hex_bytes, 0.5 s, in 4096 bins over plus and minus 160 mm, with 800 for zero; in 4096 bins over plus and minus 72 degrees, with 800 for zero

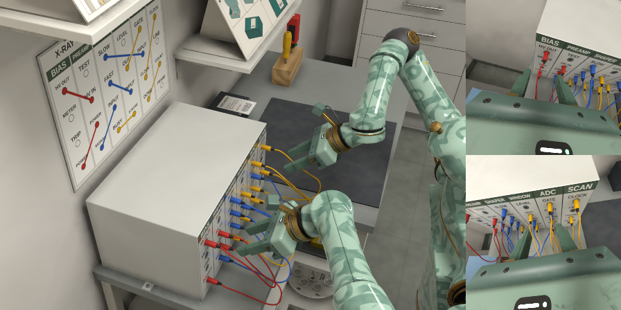R 145 818 948, -74 65 19, 25 0 97, 50. L 31 824 698, -73 64 24, 32 1 95, 50. Base. Camera 1891, 0 65 76, 100 0 0

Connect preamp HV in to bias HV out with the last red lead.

7F989180080D8047EF8C56BE80D6458628037AD8C6800800800
